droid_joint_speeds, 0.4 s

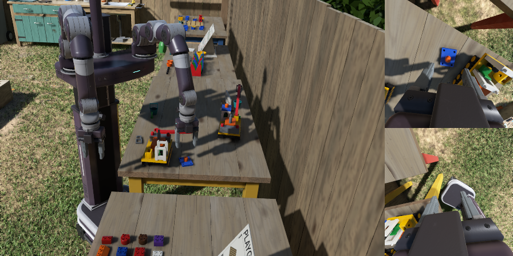R joints 20 35 47 95 -2 3 31, 344 -290 921, 0 0 -100, -75 -67 0, 56. L joints -14 73 -1 85 0 24 -15, 501 80 904, -1 0 -100, -48 -88 0, 70. Torso joints 874. Base. Camera 1461 -848 1677, -63 63 -46, 69 72 4

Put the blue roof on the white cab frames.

[0.00, 0.00, 0.00, 0.00, 0.00, 0.00, 0.00, 0.41, 0.02, 0.21, 0.02, -0.18, -0.01, -0.06, 0.05, 0.25, 0.000, 0.000, 0.000, 0.000]
